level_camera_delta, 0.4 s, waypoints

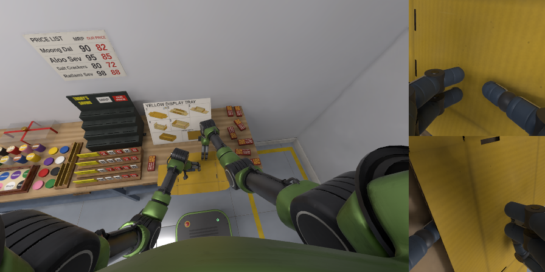R -1 905 411, -8 80 -59, 2 -59 -81, 58, tips 0 -40 145, 12 36 147, -12 35 146. L -56 920 321, 55 83 8, -82 56 -11, 18, tips 0 14 143, 12 -21 147, -12 -21 147. Base. Camera 945, 0 85 53, 100 0 0

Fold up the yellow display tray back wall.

R505483482507502502485t500507499i500500500m500500500 L502506500500500500521t500522507i500500500m500500500 B500500500
